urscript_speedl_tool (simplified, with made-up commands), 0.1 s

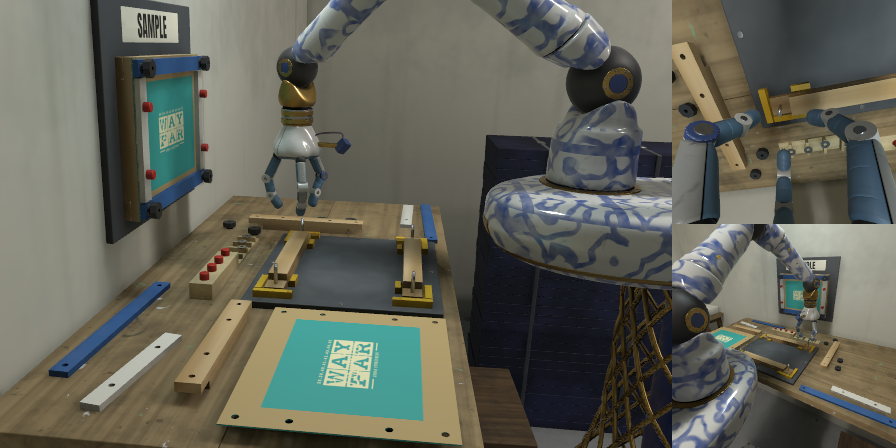R -66 296 1213, 1 100 1, -73 1 -68, 59, tips 0 -38 146, 33 19 147, -32 18 146. Base. Camera 384, 1 27 96, 100 -3 0

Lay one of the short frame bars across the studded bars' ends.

speedl(in_tool([-0.109, -0.192, 0.029, -0.06, -0.02, -1.36]), a=5)
rq_move(149)
set_thumb([0.000, 0.000, 0.000])
set_index([0.000, 0.000, 0.000])
set_middle([0.000, 0.000, 0.000])
set_base([0.000, 0.000, 0.00])
